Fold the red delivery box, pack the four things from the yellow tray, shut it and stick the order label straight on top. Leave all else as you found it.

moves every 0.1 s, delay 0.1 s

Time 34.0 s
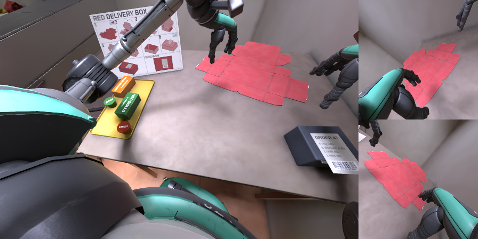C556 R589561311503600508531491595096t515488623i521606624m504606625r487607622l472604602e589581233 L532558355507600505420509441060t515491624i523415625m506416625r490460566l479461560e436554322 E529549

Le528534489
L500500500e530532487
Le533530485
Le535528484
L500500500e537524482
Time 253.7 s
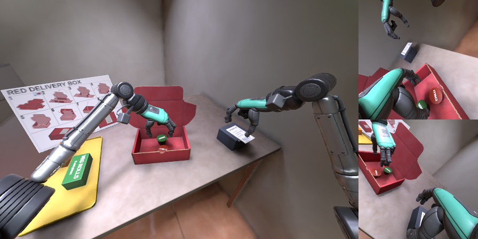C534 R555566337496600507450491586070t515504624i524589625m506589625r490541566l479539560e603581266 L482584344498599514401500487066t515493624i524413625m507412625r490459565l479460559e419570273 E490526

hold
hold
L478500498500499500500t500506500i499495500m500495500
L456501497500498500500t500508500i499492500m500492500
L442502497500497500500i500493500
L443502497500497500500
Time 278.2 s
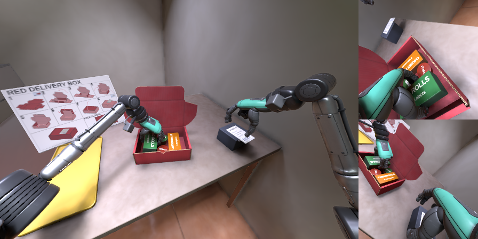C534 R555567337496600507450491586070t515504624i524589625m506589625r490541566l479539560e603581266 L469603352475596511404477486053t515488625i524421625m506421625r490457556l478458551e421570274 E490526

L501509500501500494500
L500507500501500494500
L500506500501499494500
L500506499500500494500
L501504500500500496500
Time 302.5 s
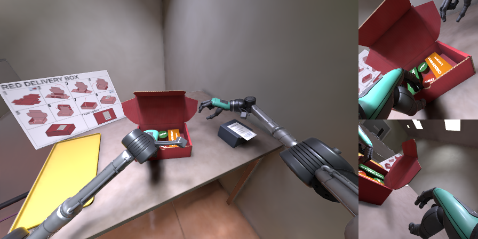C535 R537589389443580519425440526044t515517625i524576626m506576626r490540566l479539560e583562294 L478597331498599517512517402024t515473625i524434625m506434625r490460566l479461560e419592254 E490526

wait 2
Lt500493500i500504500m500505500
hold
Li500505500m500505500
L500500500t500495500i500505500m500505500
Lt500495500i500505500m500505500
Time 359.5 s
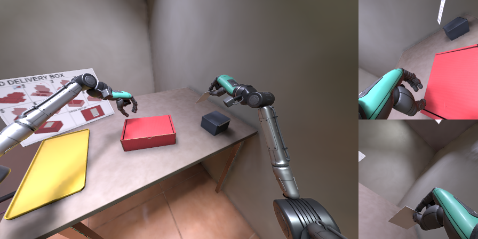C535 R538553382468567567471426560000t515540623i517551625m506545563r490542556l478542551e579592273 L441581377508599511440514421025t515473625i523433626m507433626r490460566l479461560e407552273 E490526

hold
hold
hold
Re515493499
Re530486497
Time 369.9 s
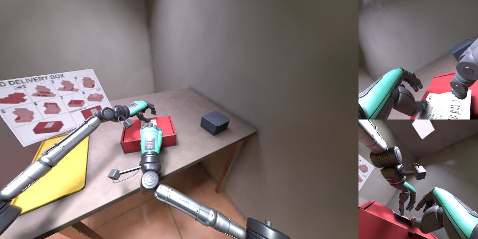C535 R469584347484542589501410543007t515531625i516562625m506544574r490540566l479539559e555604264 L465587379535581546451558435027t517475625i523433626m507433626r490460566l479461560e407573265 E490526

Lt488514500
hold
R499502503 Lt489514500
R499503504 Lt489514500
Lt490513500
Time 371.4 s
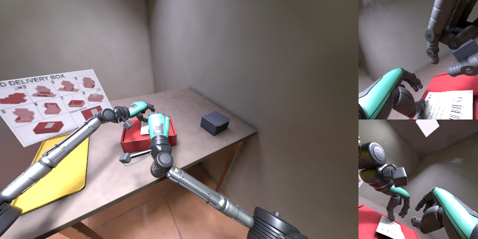C535 R477574357478551583492414550006t515531624i516562625m506544574r490540566l479539560e564599271 L465588380535581547451558435024t513472623i523433626m507433626r490460566l479461560e407573265 E490526

R530490532487488492500e540471528 Lt495515502
R531493530485489493500e539466526
R532498528484491493500e536465522 L498512503
R534499526483493493500 Lt495515502
R534503524482494492500 L499512502
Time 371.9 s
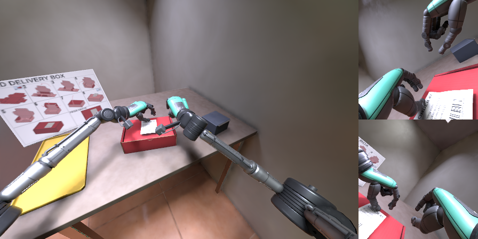C535 R493571370474573563471432567006t515531624i516562625m506544574r490540566l479539560e583582283 L465588380535581547451558435023t514472624i523433626m507433626r490460566l479461560e407573265 E490526

R535504524481495492500 Lt495516502
R534505523481495492500
R532505521483495493500
R520503514489497496500
Lt496516502
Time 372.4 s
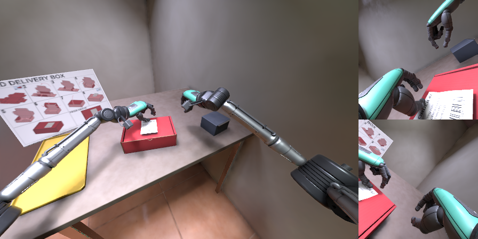C535 R510573379480590538458457580006t515531624i516562625m506544574r490540566l479539560e590568288 L465588380535581547451558435023t514472624i523433626m507433626r490460566l479461560e407573264 E490526

R500502502 L499512502
Lt496517502
hold
hold
Lt496517501
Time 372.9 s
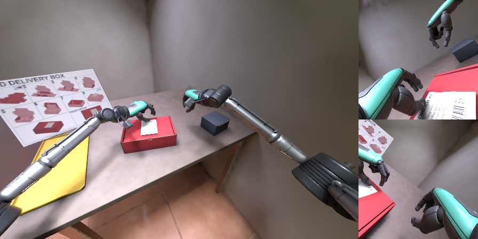C535 R510574379480590538458457580006t515531624i516562625m506544574r490540566l479539560e590568288 L465588380535581547451558435023t515472624i523433626m507433626r490460566l479461560e407573264 E490526

hold
L500511497t497518501
L502510490
L503508484
L504507480
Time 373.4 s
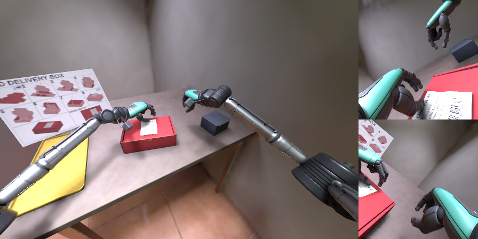C535 R510574379480591538458458580006t515531624i516562625m506544574r490540566l479539560e590568288 L465588376535581547451558435022t511471623i523433626m507433626r490460566l479461560e405574261 E490526

L505507479t502520503
L505507480498499500500t504519502
L505507480t505518502
L505508480t506518502
L505508480t507517502
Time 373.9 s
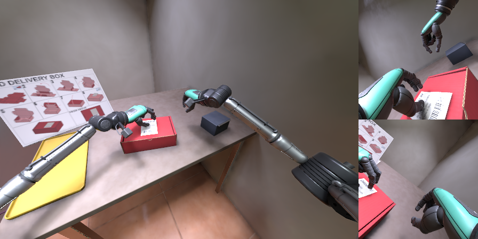C535 R510574379480590538458457580006t515531624i516562625m506544574r490540566l479539560e590568288 L467587367534581547452558435025t510473624i523433626m507433626r490460566l479461560e401575256 E490526

L505507480t507517502
L506507480499500501500t507516502
L506507482
L509507486t505514501
L513507493
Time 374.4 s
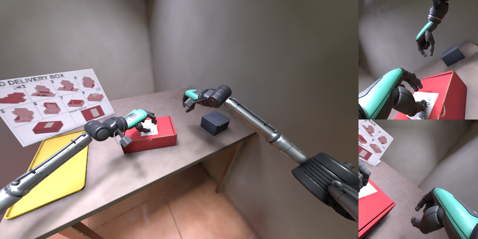C535 R510574379480590538458457580006t515531624i516562625m506544574r490540566l479539560e590568288 L470587358534581548451558435027t515476625i523433626m507433626r490460566l479461560e397577251 E490526

L516507500t504512501
R500501501 L516507505
L511507510t504509501
L505507515t503507501
L500507519t502505501
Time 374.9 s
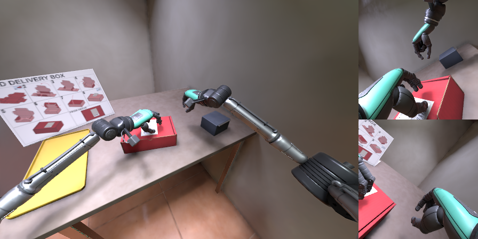C535 R510574379480590538458457580006t515531624i516562625m506544574r490540566l479539560e590568288 L476587361534582547451558434031t520479625i523433626m507433626r490460566l479461560e401578254 E490526

L497507520t499504501
L495507521t496503501
L494506521t493503500
L495506521t492503500
L494505520500499500500t491503500
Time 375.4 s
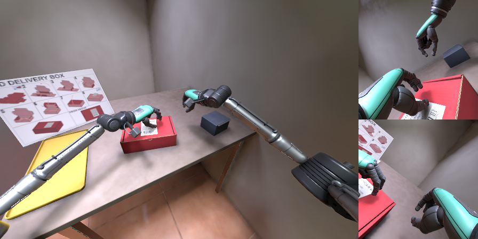C535 R510574379480590538458457580006t515531624i516562625m506544574r490540566l479539560e590568288 L474587369534582546451557434027t521475625i523433626m507433626r490460566l479461560e404576259 E490526

L495505520t492504500
L494505520t492504500
L494505518
L491506515
L488506509
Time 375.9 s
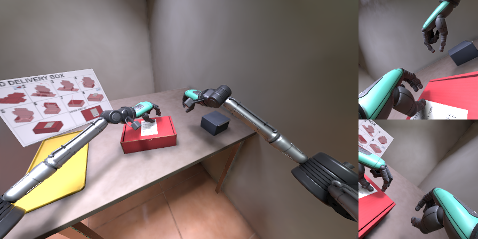C535 R510574379480590538458457580006t515531624i516562625m506544574r490540566l479539560e590568288 L471588379534582546452558434024t514472624i523433626m507433626r490460566l479461560e409573265 E490526

L483505503t496506501
L480505498
L479505496
L480505495t498509502
L481505495
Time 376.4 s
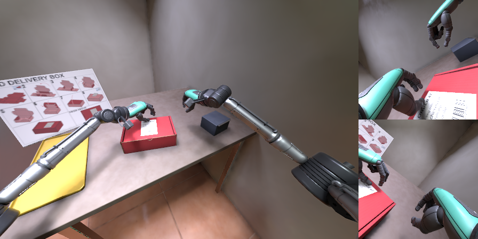C535 R510574379480590538458457580006t515531624i516562625m506544574r490540566l479539560e590568288 L463588378534582547452558434021t513469623i523433626m507433626r490460566l479461560e406574262 E490526

L486505492t499511502
L492505488t499512502
L497506484t499513502
L501506481t500514502
L504506480t501515502
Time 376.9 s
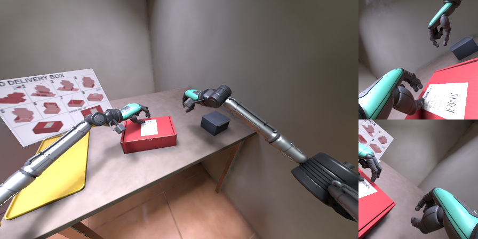C535 R510574379480591538458457580006t515531624i516562625m506544574r490540566l479539560e590568288 L459588373534581547452558434020t512469624i523433626m507433626r490460566l479461560e402574258 E490526

L505506480t502516502
L505506481
L505506480t503516502
L505507480t504516502
L506507480t505515502
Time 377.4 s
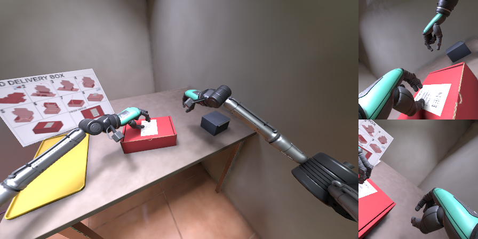C535 R510574379480591538458457580006t515531624i516562625m506544574r490540566l479539560e590568288 L461588363534581548452558434023t512471624i523433626m507433626r490460566l479461560e396576250 E490526

L506506480t505516502
L506506480
L504507485t504515502
L502507492
hold
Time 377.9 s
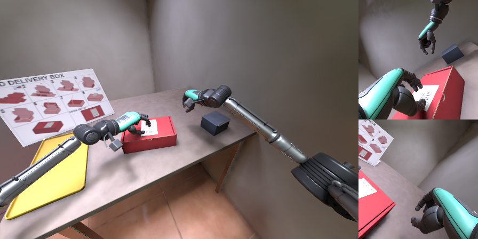C535 R510574379480590538458457580006t515531624i516562625m506544574r490540566l479539560e590568288 L464588355534581547452558434024t515473624i523433626m507433626r490460566l479461560e393577245 E490526

hold
L499502499498501501500
L497496500497500502500
L489491503494500504500
L481487506491500507500
L476484508488500509500t498499500
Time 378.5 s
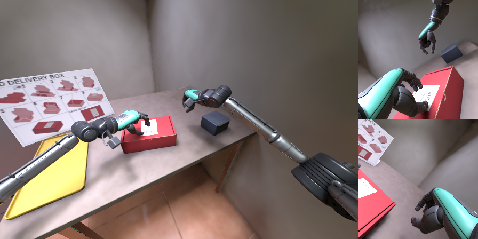C535 R510574379480591538458458580006t515531624i516562625m506544574r490540566l479539560e590568288 L460586355531585542450552431036t518485626i523433626m507433626r490460566l479461560e392573248 E490526

L475483508487500509500t497490499
L474483508487500509500t497488499
L476484508487500509500
L485490505492500506500
L494496502497500503500
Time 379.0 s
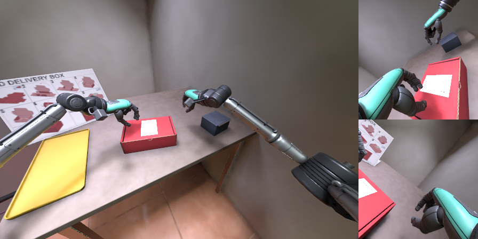C535 R510574379480591538458457580006t515531624i516562625m506544574r490540566l479539560e590568288 L448579359518595524444530423027t515475625i523433626m507433626r490460566l479461560e393564255 E490526

hold
L500499500500500500500
hold
R499500497 L500500497500499500500
R495504482500499500500 L500503484503493499500
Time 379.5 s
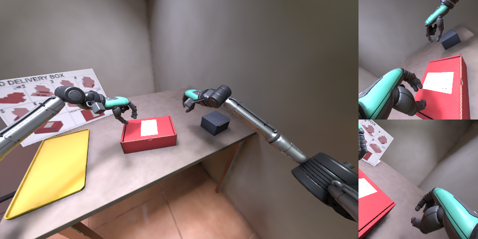C535 R509574378480591538458458580006t515531624i516562625m506544574r490540566l479539560e590568288 L447578359515597521443526422026t515474625i523433626m507433626r490460566l479461560e393563257 E490526

R491508466 L500505470505486498500
R489511456501498501500 L501506460507482498500
R488510454502498501500 L501506459507482498500
R488511455e513507484 L502507460506482498500
R488512456501498501500 L502507462506482497500
